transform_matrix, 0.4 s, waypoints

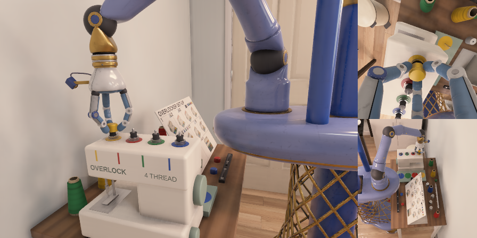R 441 336 274, 0 0 -100, -21 -98 0, 23, tips 0 -19 146, 17 10 146, -17 10 146. Base. Camera 88 794 414, 33 -91 -23, -94 -33 -4
matrix: 0.979 -0.206 0.001 0.441 -0.206 -0.979 0.003 0.336 0.000 -0.003 -1.000 0.274; gripper: 0.023; thumb: 0.000 -0.019 0.146; index: 0.017 0.010 0.146; middle: -0.017 0.010 0.146
base: 0.000 0.000 0.000

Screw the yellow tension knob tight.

matrix: 0.996 0.085 0.002 0.440 0.085 -0.996 -0.001 0.336 0.002 0.001 -1.000 0.274; gripper: 0.027; thumb: 0.000 -0.021 0.146; index: 0.019 0.011 0.145; middle: -0.019 0.011 0.146
